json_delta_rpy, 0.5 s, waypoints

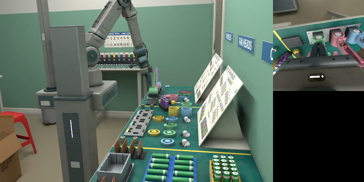R 404 -284 902, 13 -23 -96, 99 -1 14, 6. Base. Camera -1285 -548 1285, 95 20 -24, 20 -98 -4

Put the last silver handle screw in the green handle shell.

{"arm": {"position": {"x": 0.1, "y": -0.1, "z": -1.3}, "grip": 0.19}, "base": {"forward": 0.1, "left": -0.1, "turn_left": 0.0}}
